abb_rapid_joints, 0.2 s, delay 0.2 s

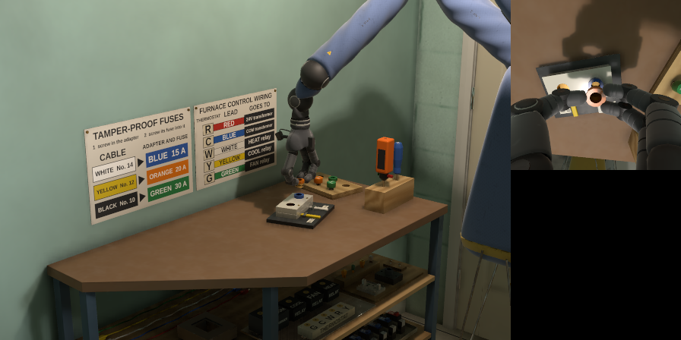R joints 131 -4 -144 100 -29 32 -85, 755 82 95, 0 0 -100, 11 -99 0, 22, tips 0 -25 158, 15 19 160, -15 19 160. Torso joints 637. Camera -669 1781 808, 66 -69 -29, -73 -69 -1
MoveAbsJ [131.0,-4.2,-144.3,99.6,-28.9,32.1,-85.0], vmax, fine, tool0;
g_MoveTo 21.5;
Set_thumb [0.0,-25.1,158.5];
Set_index [15.2,19.1,160.1];
Set_middle [-15.2,18.6,159.7];
Set_torso [637.3];

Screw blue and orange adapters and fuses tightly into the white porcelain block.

MoveAbsJ [134.1,-10.7,-146.1,100.0,-21.0,33.5,-123.9], vmax, fine, tool0;
g_MoveTo 6.5;
Set_thumb [0.0,-20.4,156.4];
Set_index [15.2,14.5,158.7];
Set_middle [-15.2,15.0,158.4];
